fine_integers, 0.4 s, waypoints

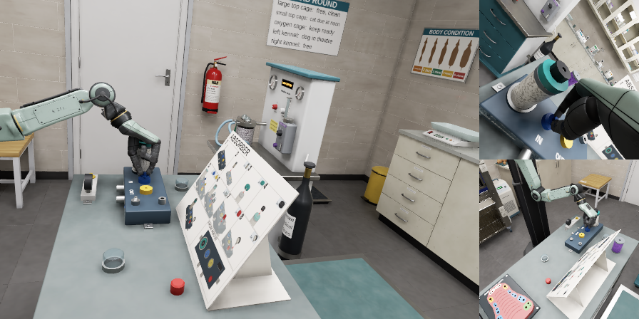R 510 369 87, 17 -18 -97, 78 62 2, 0, tips 19 43 148, 22 69 150, 9 53 76, -13 51 67. Base. Camera 1038 -528 524, -23 92 -33, 95 29 15
51019,36919,8663,12645,26136,-1283,0,1935,4347,14839,2152,6934,14985,852,5343,7582,-1347,5106,6748,0,0,0

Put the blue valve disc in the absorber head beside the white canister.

50995,36898,7879,12643,26137,-1278,0,2049,5259,14567,2264,6026,14693,850,5341,7567,-1343,5064,6816,-2,0,-3
